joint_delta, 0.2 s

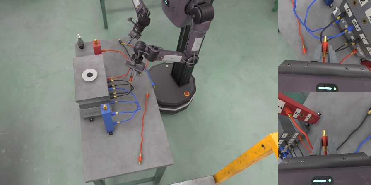R joints 34 48 -88 130 23 -84 119, 393 -93 174, 61 -4 -79, -64 -60 -47, 16. L joints 5 10 -7 115 -29 -100 76, 501 218 206, 36 21 -91, 62 -78 7, 16. Torso joints 753. Base. Camera 840 977 1348, -24 -47 -85, -90 44 1

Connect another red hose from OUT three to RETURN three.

R504525488491498567494484 L499485501493482519461484 B500500500
